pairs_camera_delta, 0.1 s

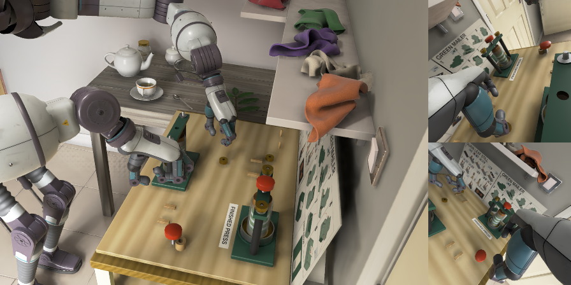R -123 97 899, -3 81 59, 99 -5 13, 29, tips 24 24 134, 25 92 135, 8 54 93. L 15 -9 1223, -5 82 57, -58 -49 65, 22, tips 24 -29 133, 25 -88 135, 9 -55 93. Base. Camera 841, 6 -81 -58

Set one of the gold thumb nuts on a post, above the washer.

R: position x=+0 y=+0 z=+0 thumb thumb_x=+0 thumb_y=+0 thumb_z=+0 index index_x=+0 index_y=+0 index_z=+0 middle middle_x=+0 middle_y=+0 middle_z=+0 | L: position x=+16 y=+25 z=+43 rotation rx=-0.5 ry=+7.3 rz=+5.3 thumb thumb_x=+0 thumb_y=+0 thumb_z=+0 index index_x=+0 index_y=+0 index_z=+0 middle middle_x=+0 middle_y=+0 middle_z=+0 | base forward=+0 left=+0 turn_left=+0.0
